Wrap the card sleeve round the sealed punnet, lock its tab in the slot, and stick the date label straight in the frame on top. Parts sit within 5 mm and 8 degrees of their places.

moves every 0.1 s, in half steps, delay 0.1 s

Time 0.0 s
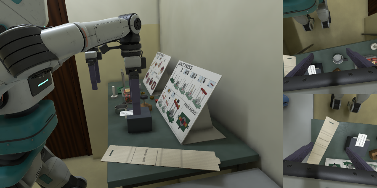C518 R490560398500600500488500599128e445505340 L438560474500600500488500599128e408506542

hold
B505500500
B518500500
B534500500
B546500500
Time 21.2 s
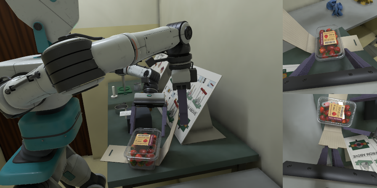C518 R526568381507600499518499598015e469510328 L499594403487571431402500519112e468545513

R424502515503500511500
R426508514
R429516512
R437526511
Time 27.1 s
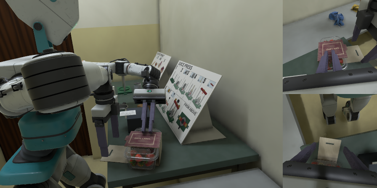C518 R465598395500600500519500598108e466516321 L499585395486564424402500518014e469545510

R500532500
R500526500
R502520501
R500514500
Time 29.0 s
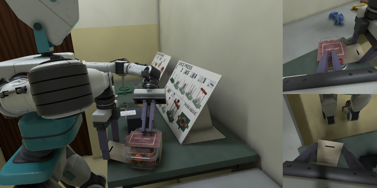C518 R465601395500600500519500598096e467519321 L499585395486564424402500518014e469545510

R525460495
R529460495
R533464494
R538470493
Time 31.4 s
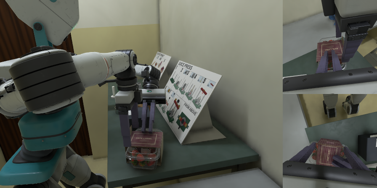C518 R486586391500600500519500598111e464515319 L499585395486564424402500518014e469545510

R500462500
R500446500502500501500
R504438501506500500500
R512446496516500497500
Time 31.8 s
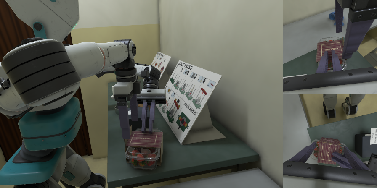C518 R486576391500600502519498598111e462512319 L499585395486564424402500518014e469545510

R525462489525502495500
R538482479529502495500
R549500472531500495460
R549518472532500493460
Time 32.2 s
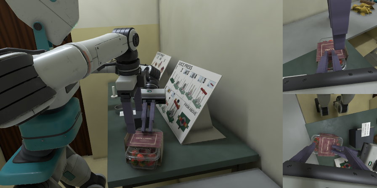C518 R492570388504598520519480596111e455515311 L499585395486564424402500518014e469545510

R542530476530500493460 L498504499
R532530481523500495500 L498484499
R523524488516500497500 L497460501503502499500e502468501
R510514495509502499460 L492446510500504494500e498464514
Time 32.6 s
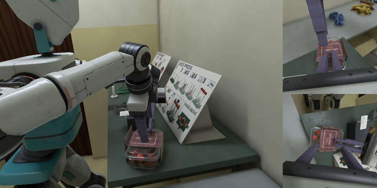C518 R500575383507592539517460590079e446525302 L499583395486564424402500518014e469544510

R503504499503502499460 L484454522498506487504e492472531
R500500500501500498460 L474472536497512478500
R500500500500500500460 L466492546497516472507
R500498500500500500460 L461498548495518469500
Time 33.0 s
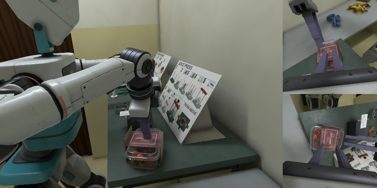C518 R501576383508590542517457589034e444527301 L495575400490565424404513524021e467538516

R499500502500500500470 L459502550495518469503
L460504552495518469500
L460504552495518469503
L458504551496518467500
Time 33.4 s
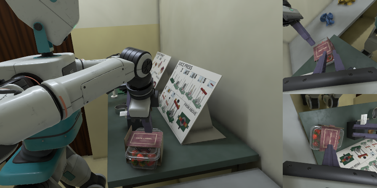C518 R501576383508590542517457589000e444527301 L486575412496564423414537535027e460540530

L459504550496518467503
L459502550495518469500
L459502550495518469503e441512559
L458502551495518469500e435508557
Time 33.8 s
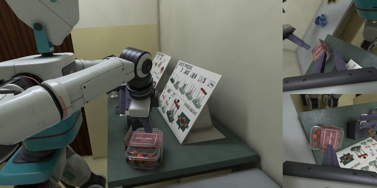C518 R501576383508590542517457589000e444527301 L477576423501561421431558544033e449543543

L458502551495520469503e433510550
L459504550496520467500e427510550
L459504550496518467503
L461504548495518469500
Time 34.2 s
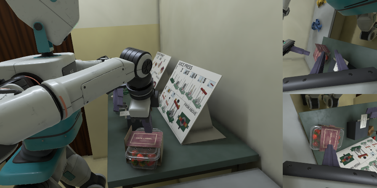C518 R501576383508590542518457589000e444527301 L468576434505557418455574549039e434545555

L465508543495518469500
L477524530495518469500
L489540520495518469500
L499544508497516472500
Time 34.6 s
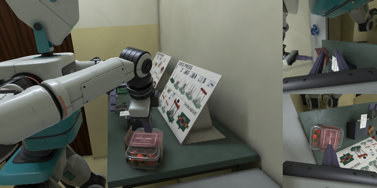C518 R501576383508590542518457589000e444527301 L462581442508552415483585550039e416548563

L505540504497512478500
L504526501498508487500
hold
hold
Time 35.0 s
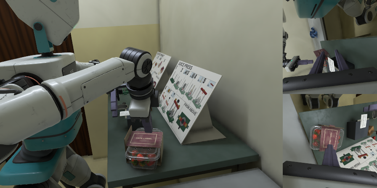C518 R501576383508590542518457589000e444527301 L462587443508549413496587549039e414550563

hold
hold
L518500502
L535500503501500503500
L541500505
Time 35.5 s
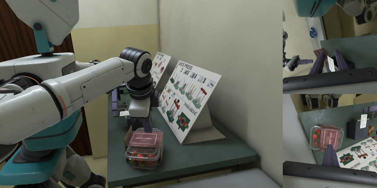C518 R501576383508590542517457589000e444527301 L465587443508550414496587550039e415551563

L537500504
L522498503
hold
hold
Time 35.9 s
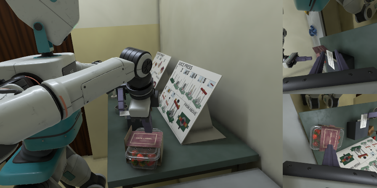C518 R501576383508590542518457589000e444527301 L471587444507550414495587550039e419552561

L500502500500498500461
hold
L500500500500500500500
hold
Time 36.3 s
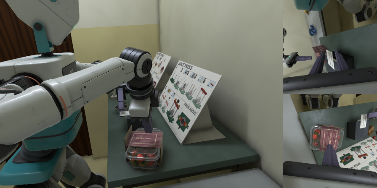C518 R501576383508590542517457589000e444527301 L471587444508550414495587550038e419552561

L500500500
hold
hold
hold
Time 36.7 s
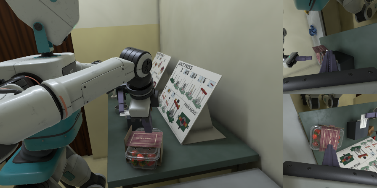C518 R501576383508590542517457589000e444527301 L471587444508550414495587550001e419552561

L498488499
L496476499
L494472498
L496468501
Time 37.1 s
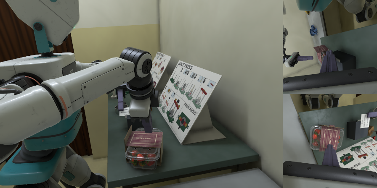C518 R501576383508590542518457589000e444527301 L470583444508550414495587550000e419551561

L494462500
L494456498e504478501
L503454490500502500500
L518460483500506500500
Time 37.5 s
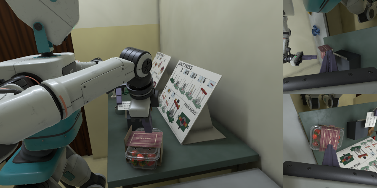C518 R501576383508590542517457589000e444527301 L469575443508550414495586550000e419548562

L544478468500510500500
L567492455500510500500
L570500439500512500500
L562504428500514500500
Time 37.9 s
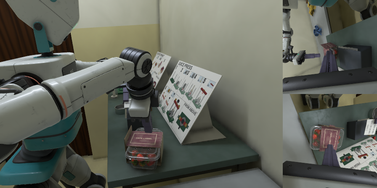C518 R501576383508590542518457589000e444527301 L480570435502551414498586551000e433548555

L550504417498512499500e588506424
L542504411498512499500
L532504407501512498500
L525504405501512498500
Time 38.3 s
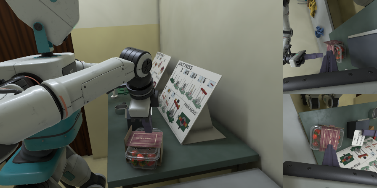C518 R501576383508590542518457589000e444527301 L490571417492550414503587550000e452551539

L508504404501512498500
L491506405500512500500e543494419
L484514419500508500500
L486524441499506497500
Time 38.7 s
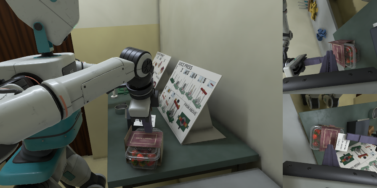C518 R501576383508590542518457589000e444527301 L491572396483550415508586550000e464551520

L492532468
L497534491
L500522500
hold
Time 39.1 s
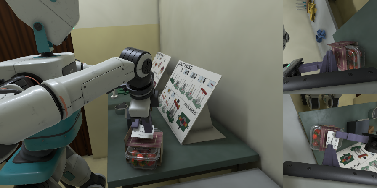C518 R501576383508590542517457589000e444527301 L489579391482550415510586549000e466554513

L500502500
hold
R502504501
R503516509 L502506501
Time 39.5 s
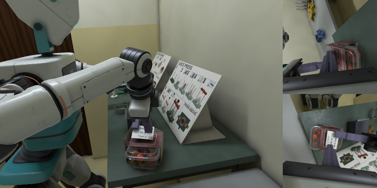C518 R501576383508590542518457589000e444527301 L489579390482550415510586549000e466555513

R503528518 L502514501
R503532518497500501500e513498506 L503518499
R502530513e509494505 L503516499
R502522507
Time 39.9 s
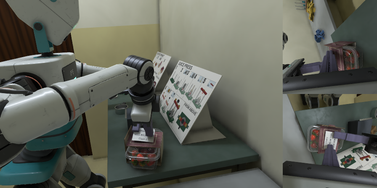C518 R502583386508591541518458589000e447527302 L490583390482550415510587549000e466556513

R501518503 L500504500
R500518500
R500518500
R500510500
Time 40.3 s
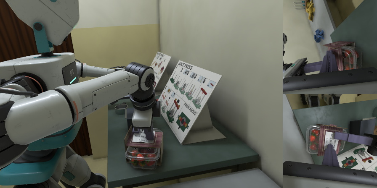C518 R502586387508591541518458589000e447527302 L490583390482550415510586549000e466557513

hold
hold
L500498500500500500513
hold
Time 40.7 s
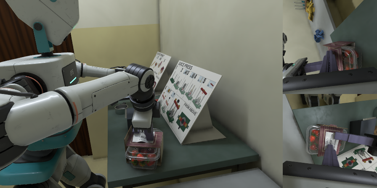C518 R502586387508591541518458589000e447528302 L490583390482550415510586549000e466557513

hold
hold
hold
hold
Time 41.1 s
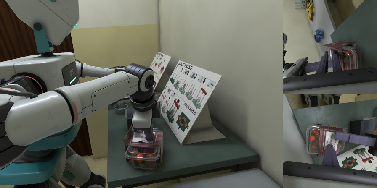C518 R502586387508591541518458589000e447528302 L489583390482550415510586549013e466557513

L502502507
L503498522
L506496533
L508494534
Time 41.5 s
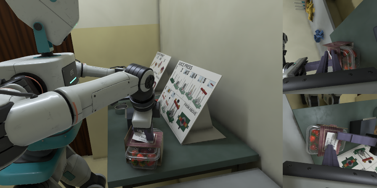C518 R502586387508591541518458589000e447528302 L490582394483550415510586549013e465557515

L507486536499500502510
L508474540
L510462545500500500525
L510452552e492470531
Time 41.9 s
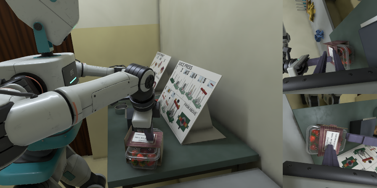C518 R502586387508591541518458589000e447528302 L492577403483550415510587549038e462555522

L512446554500502500515
L512444554
R501500498 L510450547500500500507
R501490498 L507462536
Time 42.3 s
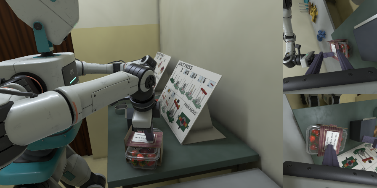C518 R502586387508591541518458589000e447527302 L494567414482550415510587549060e461550527

R502484513 L503478522
R503486541 L503490509
R503498547
R502510526
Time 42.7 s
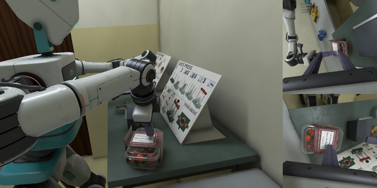C518 R502584392508591541518458589000e450526304 L495562418482550415510587549060e459548530

R501514504
R499514497
R500510500
hold
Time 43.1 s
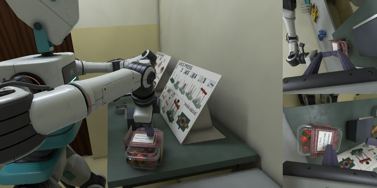C518 R503586394508591541518458589000e452526306 L495562418482550415510587549060e460548530

R500500500
R500490500
R480484504
R444486511
R437498511
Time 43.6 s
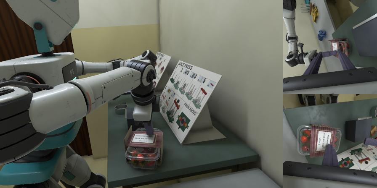C518 R501585394508591541518458589000e452526305 L495562418482550415510587549060e460548530

R467510506
R493514502
R500514500
R500510500
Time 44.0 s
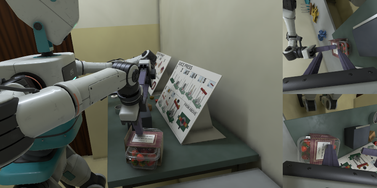C518 R493586396508591541518458589000e449527303 L495562418482550415510587549060e460548530

hold
R500498500
R500488500
R497484489
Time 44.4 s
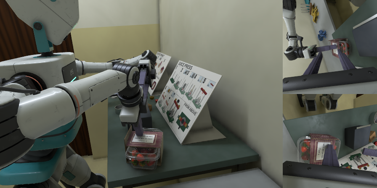C518 R493586396508591541518458589000e449527303 L495562418482550415510587549060e460548530

R492488466
R492498461
R497510478
R499516496
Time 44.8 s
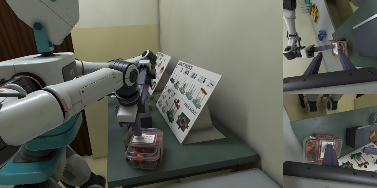C518 R492584390508591541518458589000e444528300 L495562418482550415510587549060e460548530

R500514500
R500510500
hold
hold
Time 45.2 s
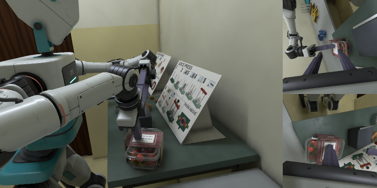C518 R492586390508591541518458589000e443529300 L495562418482550415510587549060e459548530

R501486498
R499464496500500500510e497488501
R497448491500500500508e490484497
R492442479500500500530e483486494
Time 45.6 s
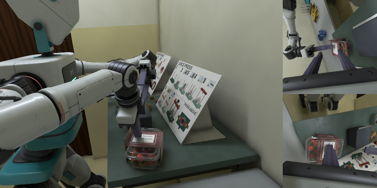C518 R492583389508591541518458589000e443528300 L495563418482550415510587549060e460548530

R486442458
R481446441500498500540
R479452436500498500537
R479456441500500500524
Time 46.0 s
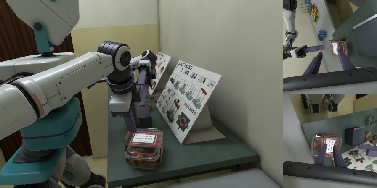C518 R489571381508591541517458589036e436528297 L495562418482550415510587549060e460548530

R483468455
R489478469
R495490484
hold
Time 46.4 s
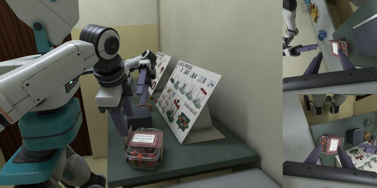C518 R485563371509591542517458589060e429530295 L495562418482550415510587549060e460548530

hold
hold
hold
hold
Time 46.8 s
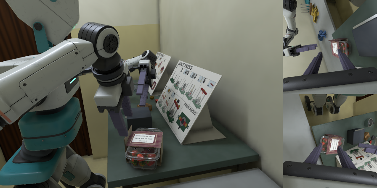C518 R485563370508591541517458589060e429531294 L495562418482550415510587549060e460548530

hold
hold
hold
hold
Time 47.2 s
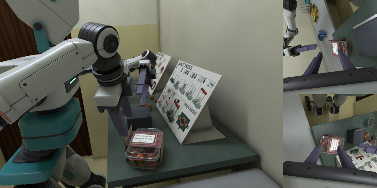C518 R485563370508591541517458589060e429531294 L495562418482550415510587549060e460548530

done
